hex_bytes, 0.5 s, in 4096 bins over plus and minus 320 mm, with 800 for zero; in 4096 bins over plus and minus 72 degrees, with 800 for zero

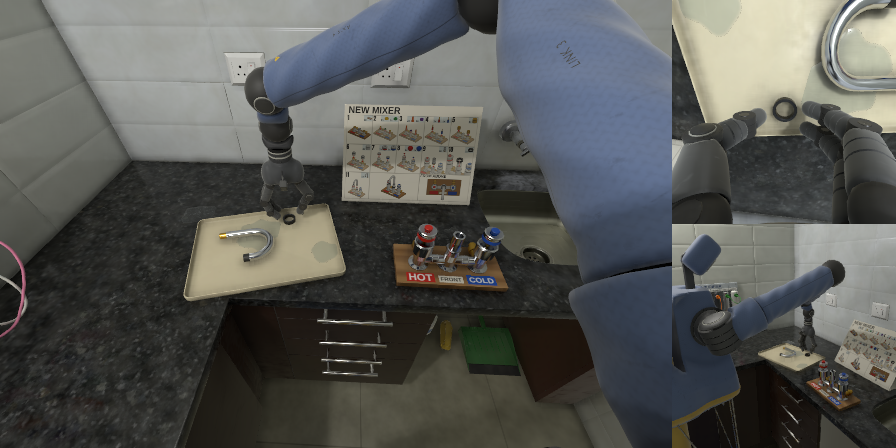R -143 568 648, -1 100 0, -99 -1 -11, 45, tips 0 -35 176, 15 33 178, -15 33 178. Base. Head -6 44. Camera 619, 0 70 72, 100 0 0

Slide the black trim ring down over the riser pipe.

7F77FC897800800800B45800800800800800800800800800800800800800800
